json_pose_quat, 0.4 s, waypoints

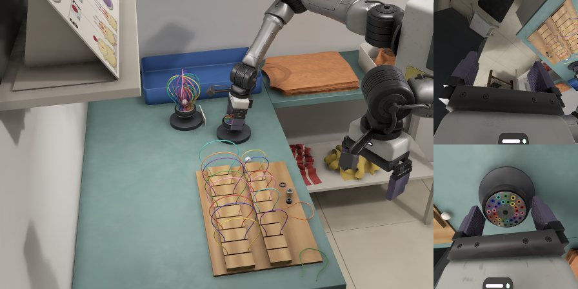R 311 -601 887, 18 -10 -98, -47 -88 0, 88. L 620 212 1327, 0 0 -100, 0 -100 0, 94. Base. Camera 1278 666 1976, -46 -65 -60, -80 59 -3
{"right": {"position": [0.311, -0.601, 0.887], "rotation": [0.025, 0.965, -0.243, 0.098], "gripper": 0.088}, "left": {"position": [0.620, 0.212, 1.327], "rotation": [0.000, -1.000, 0.000, 0.000], "gripper": 0.094}, "base": [0.000, 0.000, 0.000]}

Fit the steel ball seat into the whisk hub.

{"right": {"position": [0.311, -0.601, 0.894], "rotation": [0.026, 0.965, -0.243, 0.097], "gripper": 0.094}, "left": {"position": [0.620, 0.213, 1.327]}}
